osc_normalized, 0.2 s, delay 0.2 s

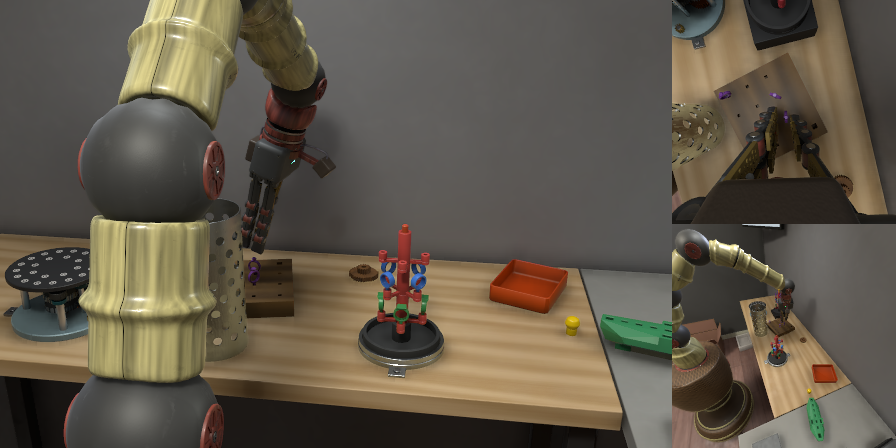R 657 -126 102, 14 26 -96, 87 -49 0, 18. Base. Camera -527 -82 606, 91 -14 -38, -15 -99 0

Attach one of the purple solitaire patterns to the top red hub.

[0.002, 0.002, -0.003, 0.000, 0.000, 0.000, 0.73, 0.000, 0.000, 0.000]
